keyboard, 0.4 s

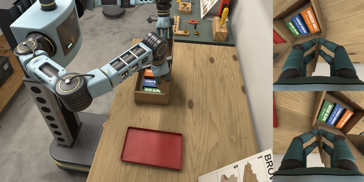R 93 643 677, 17 95 26, -23 -22 95, 0, tips 19 -6 130, 19 7 131, -19 7 131, -19 -7 130. L 132 642 929, 8 95 -30, 51 22 83, 0, tips 19 7 130, 19 -6 131, -19 -7 131, -19 6 131. Base. Camera 1675, -1 73 69, 100 2 0

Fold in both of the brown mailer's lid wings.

R> a11 f6 w12 i5 e15 l5 middle 0 0 -1 ring 0 -1 0 L> a15 f6 s9 k6 q15 l3 thumb 0 1 0 index 0 1 -1
